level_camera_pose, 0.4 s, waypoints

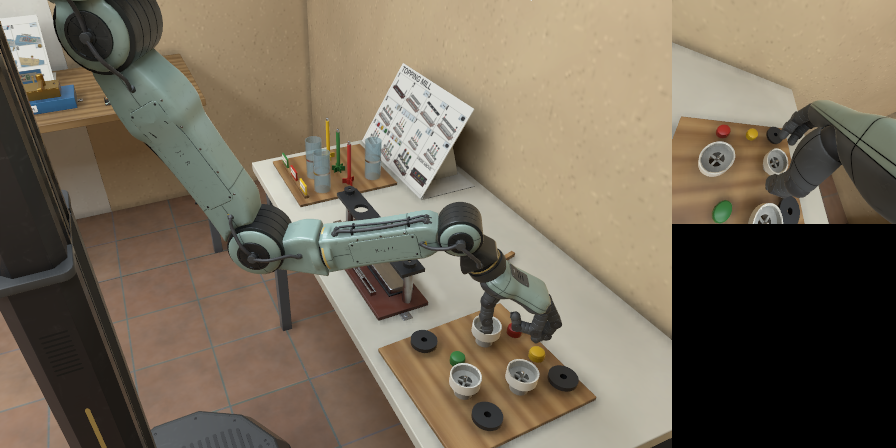R 314 756 725, -1 100 0, 99 1 -14, 66, tips 19 14 149, 31 99 150, 8 99 150, -13 48 80. Base. Camera 898, -1 58 82, 100 2 0
R578689431499600500599501486066t500500500i500500500m500500500r500500500 B500500500

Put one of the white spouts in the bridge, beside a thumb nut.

R585700422500600500600500494066
